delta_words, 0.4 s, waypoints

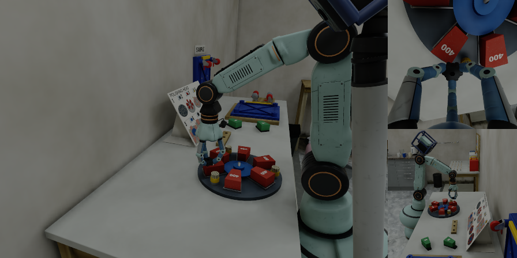R 53 403 725, 0 100 0, 33 0 -94, 28, tips 0 -22 146, 19 11 146, -20 11 146. Base. Camera 499, 0 36 93, 100 0 0

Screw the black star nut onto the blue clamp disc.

R right 93 up 1 away 36 ccw 5 tipright 1 close 15t500514494i483490491m518489491 B500500500
